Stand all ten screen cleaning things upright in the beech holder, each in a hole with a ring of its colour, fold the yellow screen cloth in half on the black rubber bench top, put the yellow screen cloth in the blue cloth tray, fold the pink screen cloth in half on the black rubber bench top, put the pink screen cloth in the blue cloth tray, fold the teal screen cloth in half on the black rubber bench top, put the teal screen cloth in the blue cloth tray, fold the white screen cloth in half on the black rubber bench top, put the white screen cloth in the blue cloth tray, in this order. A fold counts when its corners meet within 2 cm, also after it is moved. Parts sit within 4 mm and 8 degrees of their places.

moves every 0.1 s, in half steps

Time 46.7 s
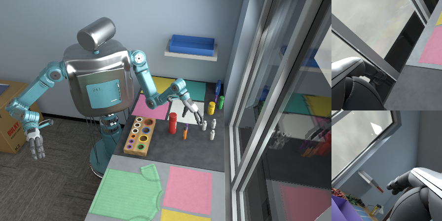C543 R359716403533567433530426440096t515488623i521606624m504606625e285728496 L537746494508599493423510563096t515512623i521394624m504394625e479753545

B456547501
B458544501
B462539501
B467534501
B473528500
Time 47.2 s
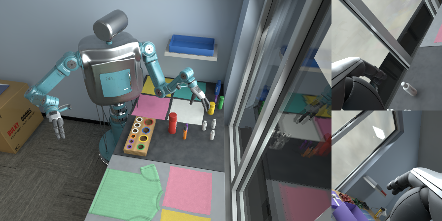C543 R374716434533567433530426440096t515488623i521606624m504606625e299728524 L552746526508599493422510562096t515512623i521394624m504394625e493753574

B480522500
B487514500
B494506501
hold
hold
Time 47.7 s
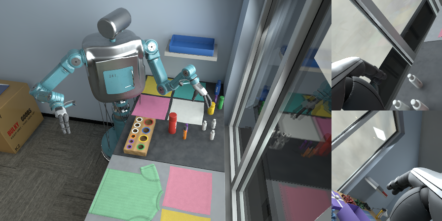C543 R377716440533567433530426440096t515488623i521606624m504606625e303728532 L555746532508599493422510562096t515512623i521394624m504394625e497753583

L500500500
hold
hold
hold
L502504499t500499500i500501500m500502500
L505510497t500493501i500507501m500507500e511502514
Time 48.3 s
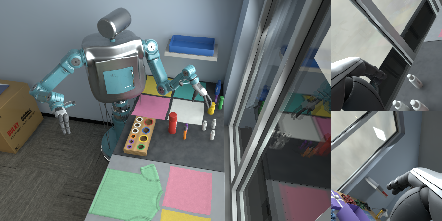C543 R377716440533567433530426440096t515488623i521606624m504606625e303728532 L555746532508599493422511562096t515512623i521395624m504394625e497753582

L507520493501500502500t500489501i500512501m500512500e517502523
L511528491502500503500t500486501i500514501m500512500e512502519
L516538488502500503500t500487500i500512500m500512500
L521548484505500504500t500488500i500511500m500512500
L524558482505500504500t500497500i500501500m500502500
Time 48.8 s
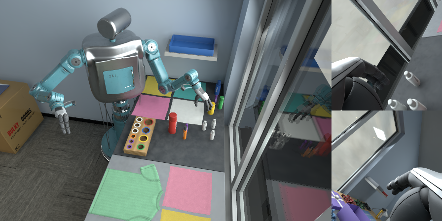C543 R377716440533567433530426440096t515488623i521606624m504606625e303728532 L559754530505600496422507562067t515494624i521413625m504411625e499754586

L528562480503500505500t500488500i500508500m500505500
L526560481503500505500t500496500i500504500m500504500
L523552483503500505500t500494500i500504500m500503500
L518542487502500503500t501485498i500510499m500507499
L514532489501500502500t500499500i500501500m500501500
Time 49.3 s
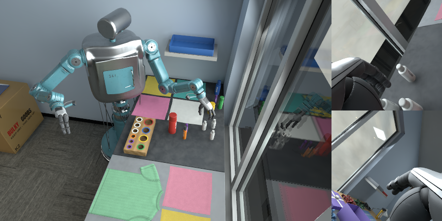C543 R377716440533567433530426440096t515488623i521606624m504606625e303728532 L565769526500600499422501563051t516485624i521420626m504417625e500753586

L509522492t500504500i500499500m500501500
L507514496501500502500
L503506498i500497500
hold
hold
L500502500
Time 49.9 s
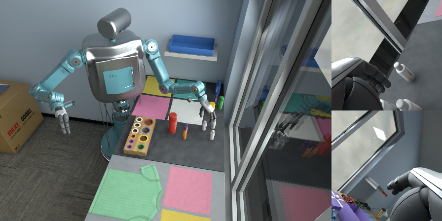C543 R377716440533567433530426440096t515488623i521606624m504606625e303728532 L566772524499600500422500563055t515488624i521418625m504418625e501753585

L500508500
L498514501
L498518501502500499500
L499526498
L501532497
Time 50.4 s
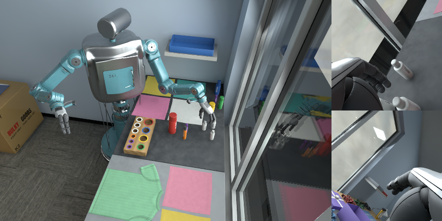C543 R377716440533567433530426440096t515488623i521606624m504606625e303728532 L566776524500600500422500562055t515488624i521418625m504418625e500754586

L499534498
L500532500499500498500e499506517
L500528500e504504521
L500522500e507502519
L500516500
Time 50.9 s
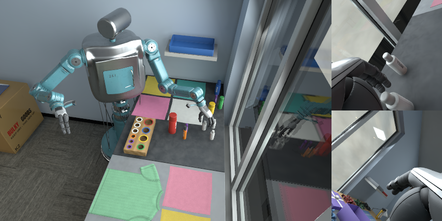C543 R377716440533567433530426440096t515488623i521606624m504606625e303728532 L566784524501600500422500563055t515488624i521418625m504418625e499755590

L500510500
hold
hold
hold
Lt500494500i500505500m500505500
hold
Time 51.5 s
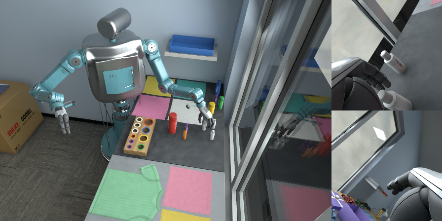C543 R377716440533567433530426440096t515488623i521606624m504606625e303728532 L566785524501600500422500563054t515488624i521419625m504419625e499755590

Li500505500m500505500
Lt500496500i500505500m500505500
Lt500496500i500505500m500505500
Li500505500m500505500
Lt500496500i500505500m500505500
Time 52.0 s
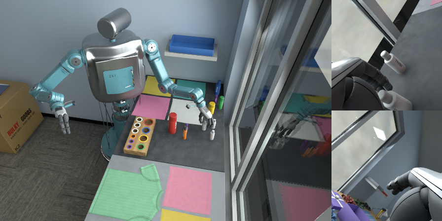C543 R377716440533567433530426440096t515488623i521606624m504606625e303728532 L566785524501600500422501563038t516480624i521427625m504427625e499755590

Lt500496500i500505500m500505500
Lt499496500i500505500m500505500
Lt499496500i500505500m500505500
Lt500496500i500506500m500505500
Lt500495500i500506500m500505500
